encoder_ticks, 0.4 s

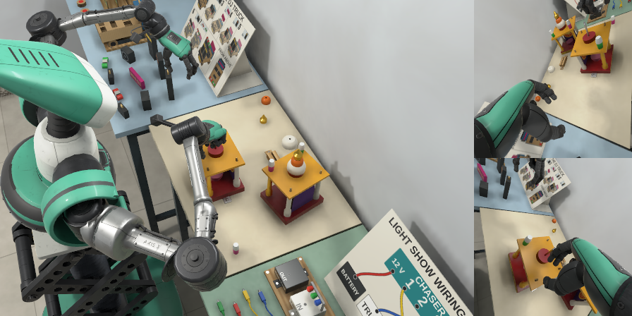R joints 105 56 -80 134 -100 68 -140, 397 -47 224, 2 2 -100, 73 68 3, 29, tips 15 25 124, 24 69 125, 6 69 125, -10 40 66, -22 39 60. L joints 106 91 -82 119 107 -67 -17, 437 302 222, 0 0 -100, -71 71 0, 54, tips 15 -12 124, 24 -81 126, 6 -81 125, -10 -40 66, -22 -39 60. Torso joints 219. Base. Camera 126 -907 1265, 25 59 -77, 92 -39 0
3242,2681,1143,3574,906,2821,454,29,15,25,124,24,69,125,6,69,125,-10,40,66,-22,39,60,3250,3082,1111,3401,3268,1286,1853,54,15,-12,124,24,-81,126,6,-81,125,-10,-40,66,-22,-39,60,219,0,0,2048

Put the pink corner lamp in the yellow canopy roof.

3155,2893,1113,3643,860,2748,365,30,15,24,124,24,70,125,6,68,125,-10,40,66,-21,39,60,3250,3082,1111,3401,3268,1286,1853,54,15,-11,124,24,-82,126,6,-80,125,-10,-40,66,-21,-39,59,219,0,0,2048
